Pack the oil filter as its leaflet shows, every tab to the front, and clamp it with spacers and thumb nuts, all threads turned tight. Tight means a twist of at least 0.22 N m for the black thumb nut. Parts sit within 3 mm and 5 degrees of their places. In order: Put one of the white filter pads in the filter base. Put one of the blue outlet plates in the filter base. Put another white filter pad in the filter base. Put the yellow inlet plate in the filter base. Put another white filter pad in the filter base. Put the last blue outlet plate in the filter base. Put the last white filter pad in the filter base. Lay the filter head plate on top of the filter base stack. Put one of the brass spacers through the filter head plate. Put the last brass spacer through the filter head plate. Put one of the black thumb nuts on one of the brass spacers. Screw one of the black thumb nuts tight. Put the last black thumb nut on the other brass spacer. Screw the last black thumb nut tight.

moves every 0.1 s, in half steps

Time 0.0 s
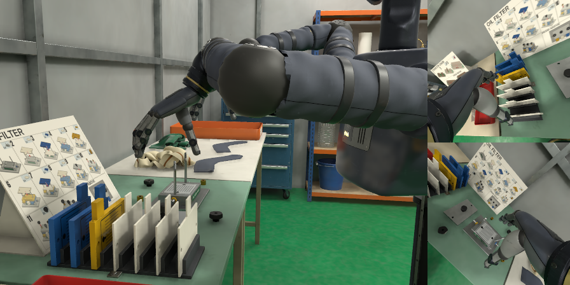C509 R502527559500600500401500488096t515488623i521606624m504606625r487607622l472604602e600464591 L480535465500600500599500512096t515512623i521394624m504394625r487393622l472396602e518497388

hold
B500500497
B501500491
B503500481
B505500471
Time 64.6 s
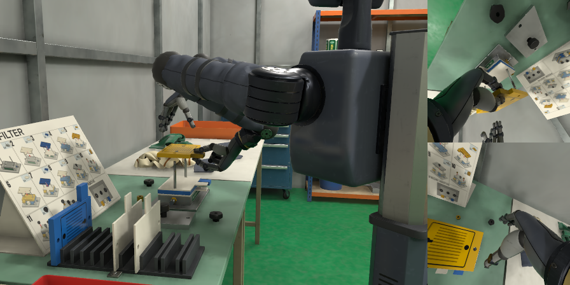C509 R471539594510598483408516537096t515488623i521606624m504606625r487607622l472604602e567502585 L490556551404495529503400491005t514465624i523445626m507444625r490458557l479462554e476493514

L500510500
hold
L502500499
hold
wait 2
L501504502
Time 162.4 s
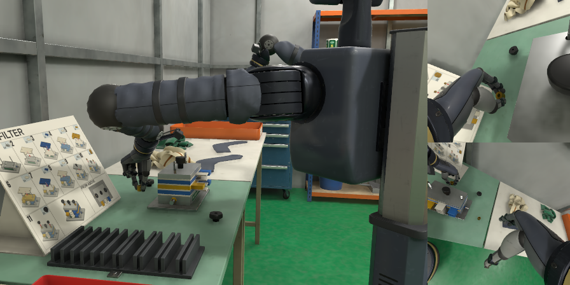C509 R528522616510598483408516537096t515488623i521606624m504606625r487607622l472604602e620499606 L446579562499600501559501420010t515469624i524446625m506442625r490459557l479459552e451512464

L522408489r499499499l500499499
L534410484i498507497m499508496r500499499
L546418477t502483495i498508497m499509496r500498499
L559424473499500498500t502481494i497509497m499510495
L569438470t502480494m500511495e501468489
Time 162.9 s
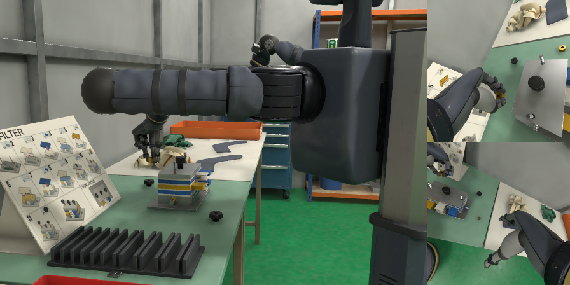C509 R528521616510598483408516537096t515488623i521606624m504606625r487607622l472604602e620499606 L458556556499600501559501420009t515468624i524447625m505442625r490457556l478458551e450504458

L576454469
L570474471i498509496
L560492478
L539508485
L519516492t501484495i498506498m499510496
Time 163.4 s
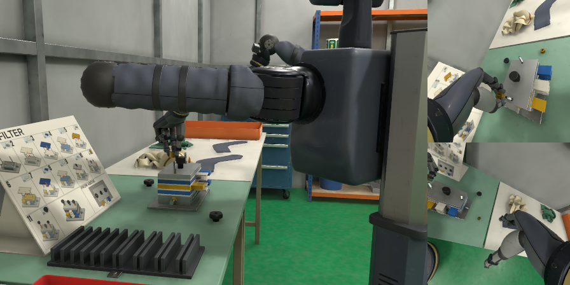C509 R528521616510598483408516537096t515488623i521606624m504606625r487607622l472604602e620499606 L473553550499600501559501420009t515469624i524447625m506442625r490457556l478458551e450501457

L507512496t501486496i498505498m499509496
Lt501487496
hold
Lt500487496
hold
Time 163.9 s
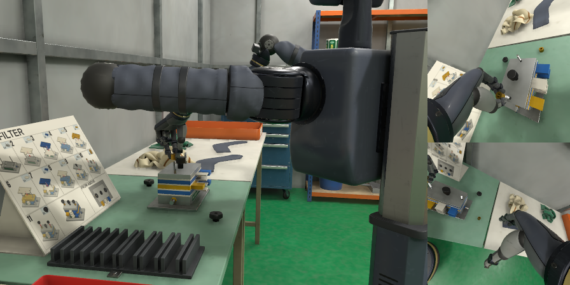C509 R528521616510598483408516537096t515488623i521606624m504606625r487607622l472604602e620499606 L474554549500600501559501420009t515469624i524447625m506442625r490457556l478458551e450501457

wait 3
L500500500
hold
hold
L501502502
L501506504
L501508504
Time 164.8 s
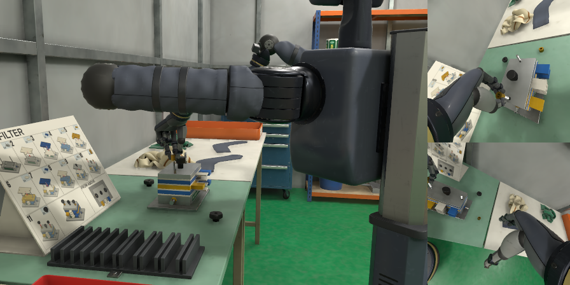C509 R528521616510598483408516537096t515488623i521606624m504606625r487607622l472604602e620499606 L474555550500600500559501420009t515469624i523447625m506442625r490457556l478458551e450502458

L503510503
L501510502
L500510500
L500510500
L500510500
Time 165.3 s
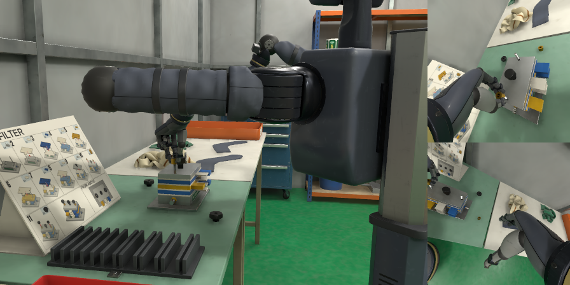C509 R528521616510598483408516537096t515488623i521606624m504606625r487607622l472604602e620499606 L474558550500600500559500420009t515469624i523447625m506442625r490457556l478458551e450503459

L500510500
L500510500
L500510500
L500510500
L500510500
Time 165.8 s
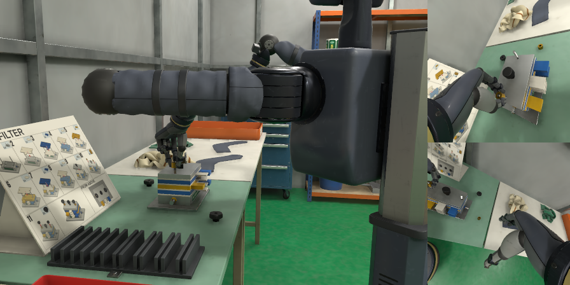C509 R528521616510598483408516537096t515488623i521606624m504606625r487607622l472604602e620499606 L474560550500600500559501420009t515469624i523447625m506442625r490457556l478458551e450504459

L500510500
L500510500
L500510500
L500510500
L500510500
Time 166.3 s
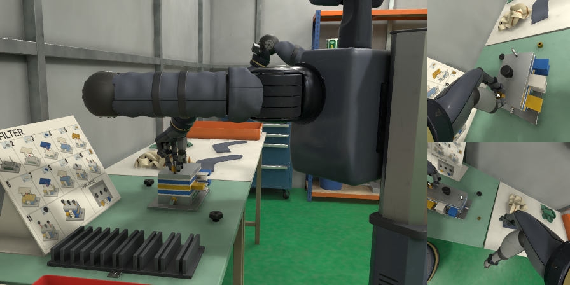C509 R528521616510598483408516537096t515488623i521606624m504606625r487607622l472604602e620499606 L474563550500600500559501420010t515469624i523447625m506442625r490457556l478458551e450506459

L500510500
L500510500
L500508500
Lt499486496i499505498e501494504
Lt499484495i499506498m500510495
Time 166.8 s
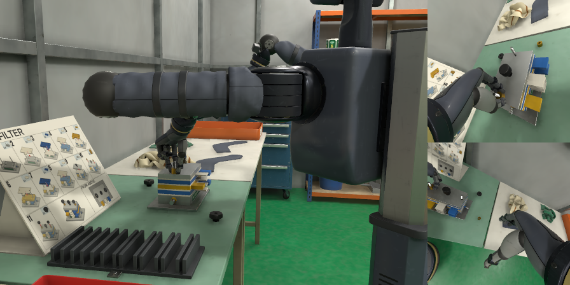C509 R528521616510598483408516537096t515488623i521606624m504606625r487607622l472604602e620499606 L474565550500600501559501420009t514469624i524447625m506442625r490457556l478458551e450506459

Lt500483494m500511494
Lt500481493i498507497m500512494
Lt500490497i499503498m500506497
L500500500t500500501i500499500m499500500
Lt500502500i500498500m499498500
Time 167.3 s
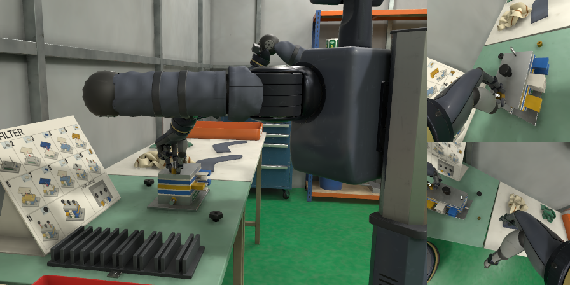C509 R528522616510598483408516537096t515488623i521606624m504606625r487607622l472604602e620499606 L474565551500600501559501420011t514470625i524446625m506441625r490457556l478458551e450505459

L500500500501500502500t500503500i500497500m499497500
Lt500504500i500496500m500496500
Lt500507500i500488500m500492500r500501502l500501501
Lt501508500i500488500r500504504l501503503
Lt501507500m501495500r500501505l500501504
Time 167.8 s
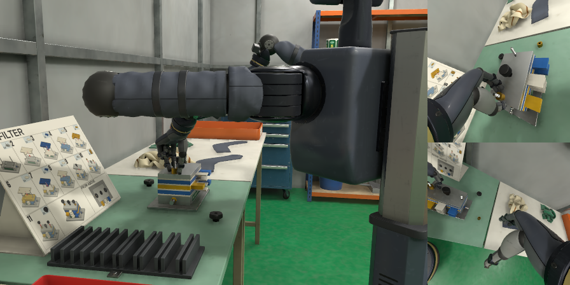C509 R528521616510598483408516537096t515488623i521606624m504606625r487607622l472604602e620499606 L474565551499600501559501420029t515478624i524434625m506433625r490459559l478460553e450506459

Lt501505500r500501503l500501503
Lt500498500r500499505l500499504
Lt500495500l501501504
R507500508 L501486502t500504500i500490500m500491500l501501504
R518498521 L501466504r500500502
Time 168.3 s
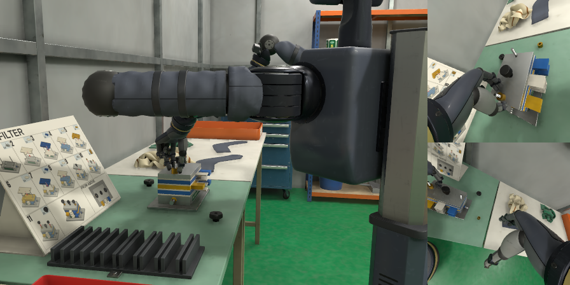C509 R529521618510598483408516537096t515488623i521606624m504606625r487607622l472604602e620499606 L474563551499600501559501420037t515479624i524427625m506427625r490459564l479461559e450505459

R533498538 L506442516t500507500
R541498551 L513422536m500497500r500501501
R543500556 L521430561r500501501
R537502550 L529456586e518472595
R528504539 L532486602e527480608
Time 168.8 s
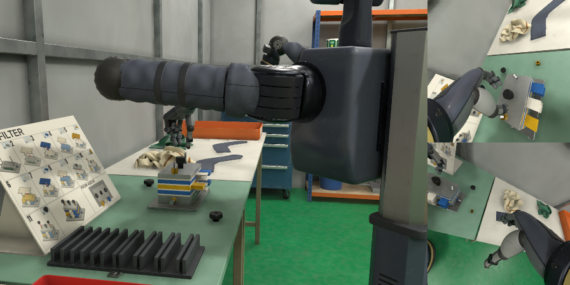C509 R539521631510598483408516537096t515488623i521606624m504606625r487607622l472604602e626500606 L479547567499600501559501420047t515484624i524422625m506422625r490460566l479461559e452498473

R518502524 L533510606499500498500
R510500512 L533526603
R504498505 L532536602
L529546599
L527556596e555530585
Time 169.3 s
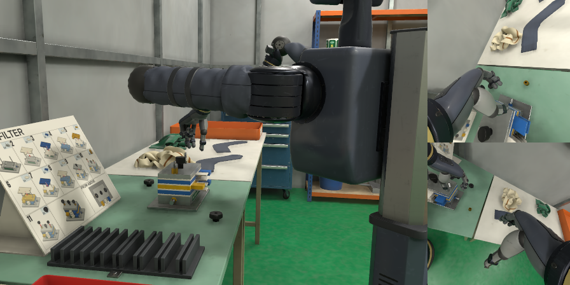C509 R541521633510598483408516537096t515488623i521606624m504606625r487607622l472604602e627500606 L488556595500600499559499420047t515484624i524422625m506422625r490460566l479461559e463502501

Re500498500 L520564588e555532574
L515572576
L511574556
L507568536
L503554519
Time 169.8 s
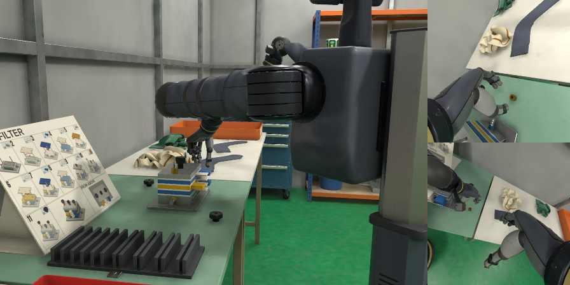C509 R541521633510598483408516537096t515488623i521606624m504606625r487607622l472604602e627500606 L492574611500600500559500420047t515484624i524422625m506422625r490460566l479461559e477512516

L498540507
L498524501500500500500
hold
hold
hold
L503518500t500495500i500505500m500505500
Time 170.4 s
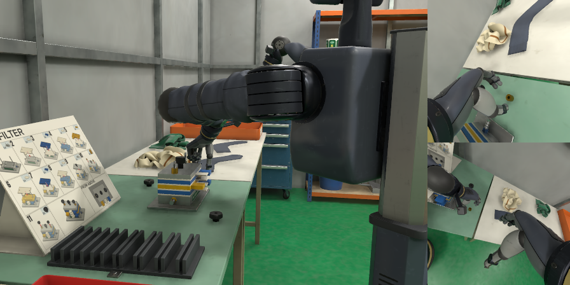C509 R541521633510598483408516537096t515488623i521606624m504606625r487607622l472604602e627500606 L492579612500600500559500420047t515484624i524422625m506422625r490460566l479461559e478515517

L507536499e507516502
L507544499t500495500m500505500e508514503
L503540500503502500500t500496500i500504500m500505500
L502536499t500496500i500504500m500505500
L499528498t500496500m500505500
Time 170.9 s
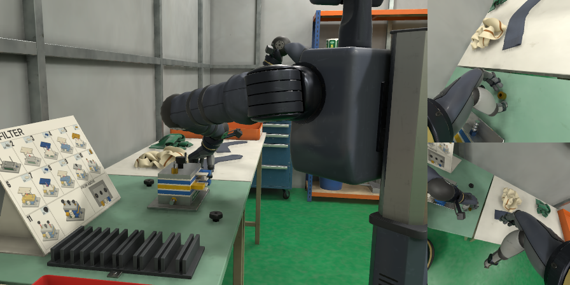C509 R541521633510598483408516537096t515488623i521606624m504606625r487607622l472604602e627500606 L493589612500600501559501419033t515478624i524429625m506430625r490460566l479461559e480520518

L500516500t500496500i500504500m500505500
Lt500496500m500505500
Lt500495500i500504501m500505500
L499504498t500495500i500504501m500505500
Lt501494500i500505500m500505500
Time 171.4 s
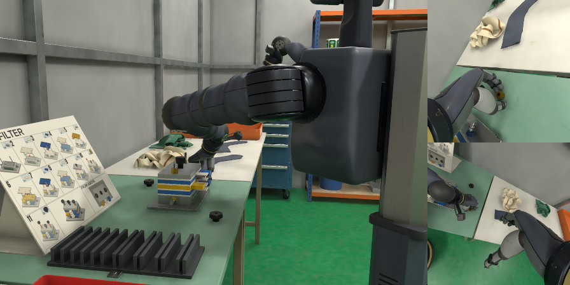C509 R541521633510598483408516537096t515488623i521606624m504606625r487607622l472604602e627500606 L493590612500600501559500419023t514474625i524434626m506438625r490460566l479461559e480521518

Lt501494500i500507500m500505500
Lt500493500i500507500m500506500
Lt500493500i500506500m500506500
Lt500497499i500507499m500500499
Li500507500
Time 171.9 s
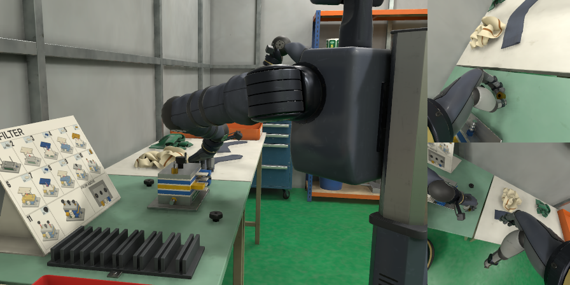C509 R542521633510598483408516537096t515488623i521606624m504606625r487607622l472604602e627500606 L493590612500600501559500419014t515472626i524444626m507442626r490460566l479461559e480521518

Lt500493499i500503500m500503499
Lt501485497i499503498m499508498r500500499l500500499
Lt502478494i498505496m499511496r500500497l500500498
Lt503474491i498507496m499513494l501500497
L498502501r500500497
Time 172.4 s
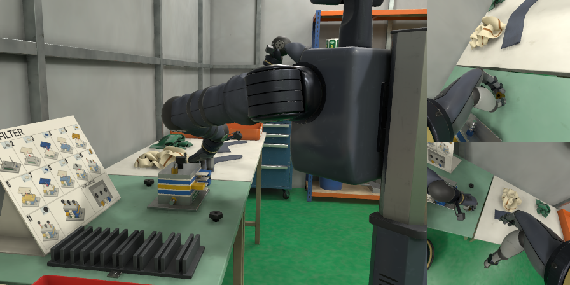C509 R542521633510598483408516537096t515488623i521606624m504606625r487607622l472604602e627500606 L493590612500600501559501419008t515469625i524448624m506442626r490460564l479461557e480521518

L497480500t501477492m499514494r500500497l501499497
L498454494m499513494r500500497
L493428477m499515493r500500497l500500498
L488414458498498501500t499485495i498503499m500513494r500500497l500500498e457446468
L479414442t499484495l500499498e449442456
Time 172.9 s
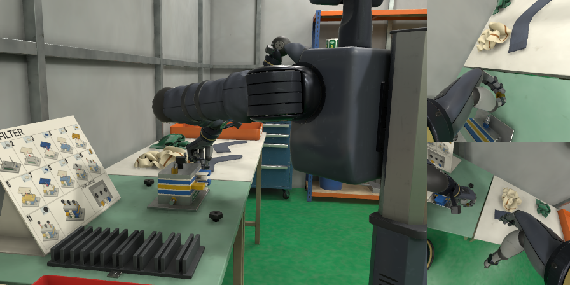C509 R541521633510598483408516537096t515488623i521606624m504606625r487607622l472604602e627500606 L491577607499600501559501419008t516467625i524447624m506442627r490460559l479461554e474513513

L474418433t499482494i498505498m500514493r500499498l500499498
L468420430t499480493i499506497m499515492r500499498
L466424429t499479492i499507497l500499499
L464438436i499506498m499516492r499499499l500499499
L464454446i498505498
